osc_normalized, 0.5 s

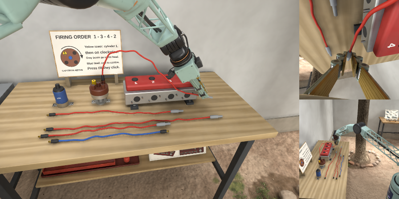R 815 -912 98, 7 -60 -79, 95 -20 24, 16. Base. Camera 149 -496 569, 80 -17 -58, -19 -98 3

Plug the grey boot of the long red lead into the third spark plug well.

[0.063, 0.245, 0.259, 0.316, -0.379, -0.303, 1.00, 0.000, 0.000, 0.000]
